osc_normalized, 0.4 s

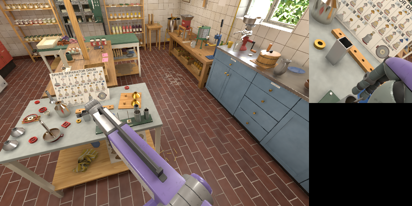R 770 87 125, 0 0 -100, 99 -16 0, 20, tips 15 30 122, 24 64 123, 6 66 123, -9 31 78, -18 32 70. Base. Camera 25 124 833, 61 -43 -67, -57 -82 0

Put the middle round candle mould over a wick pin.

[0.001, -0.024, 0.042, -0.001, 0.003, 0.007, 0.57, 0.000, -0.007, -0.002, -0.001, 0.018, 0.000, 0.000, 0.016, 0.000, 0.000, 0.000, 0.000, 0.000, 0.000, 0.000, 0.000, 0.000, 0.000]
